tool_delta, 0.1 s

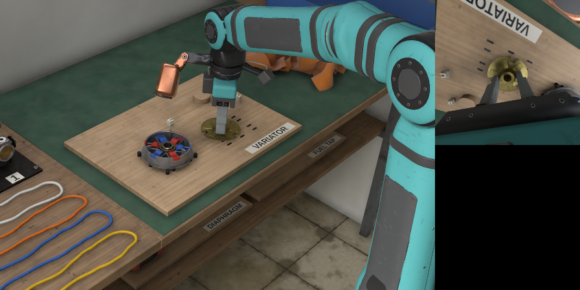R 70 861 1284, 0 100 0, -4 0 -100, 37. Camera 893, 4 58 81, 100 -7 0

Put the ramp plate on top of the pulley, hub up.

R500500502500500500499
